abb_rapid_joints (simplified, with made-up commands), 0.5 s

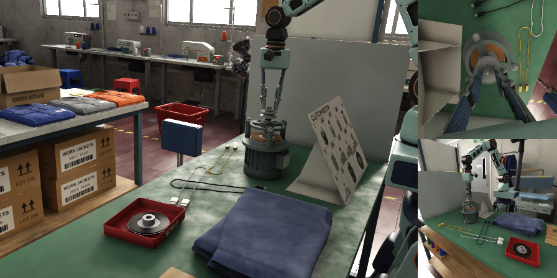R joints 30 26 22 99 -12 57 -116, 507 -109 262, 0 -1 -100, 92 39 0, 28. Torso joints 439. Base. Camera 64 1067 520, 48 -82 -31, -86 -51 5
MoveAbsJ [29.9,25.8,22.2,99.5,-11.8,56.9,-116.3], v10, fine, tool0;
g_MoveTo 28.1;
Set_torso [439.4];
Set_base [0.0,0.0,0.0];

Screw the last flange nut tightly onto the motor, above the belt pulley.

MoveAbsJ [35.0,26.8,29.0,99.5,-15.6,57.3,-142.4], v60, fine, tool0;
g_MoveTo 0.2;
Set_base [0.0,0.2,0.0];
